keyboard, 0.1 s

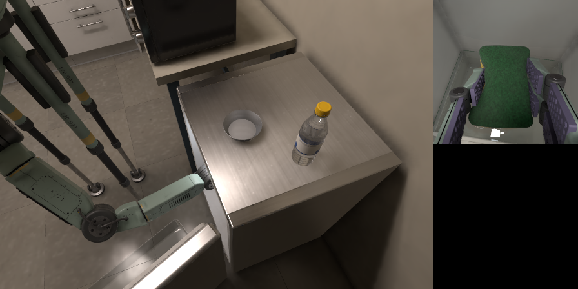R 97 947 488, 69 63 36, 46 0 -89, 48. Camera 1491, -5 83 56, 100 6 0

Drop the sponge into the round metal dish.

> a9 w4 x1
